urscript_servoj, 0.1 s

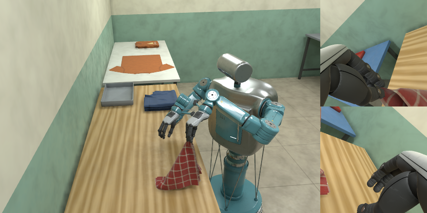R joints 61 15 -33 121 13 -105 36, 569 -108 200, 31 3 -95, 95 8 31, 34, tips 15 22 125, 21 71 126, 4 71 126. L joints 109 25 -69 99 49 -101 70, 609 111 310, 24 4 -97, -96 -16 -24, 0, tips 14 -40 124, 22 -53 126, 4 -52 126. Torso joints 219. Base. Camera 1362 815 1018, -56 -69 -46, -77 64 -2
servoj([1.0617, 0.2556, -0.5781, 2.1130, 0.2250, -1.8304, 0.6299]) # right
rq_move(165) # right
set_thumb([0.015, 0.022, 0.125]) # right
set_index([0.021, 0.071, 0.126]) # right
set_middle([0.004, 0.071, 0.126]) # right
servoj([1.9088, 0.4417, -1.2128, 1.7251, 0.8502, -1.7615, 1.2244]) # left
rq_move(255) # left
set_thumb([0.014, -0.040, 0.124]) # left
set_index([0.022, -0.053, 0.126]) # left
set_middle([0.004, -0.052, 0.126]) # left
set_torso([0.219])
set_base([0.000, 0.000, 0.0000])

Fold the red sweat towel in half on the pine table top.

set_index([0.022, 0.071, 0.125]) # right
set_middle([0.004, 0.071, 0.125]) # right
servoj([1.8792, 0.5100, -1.1960, 1.7554, 0.8615, -1.6939, 1.1556]) # left
set_thumb([0.016, -0.053, 0.120]) # left
set_index([0.020, -0.041, 0.122]) # left
set_middle([0.005, -0.046, 0.123]) # left
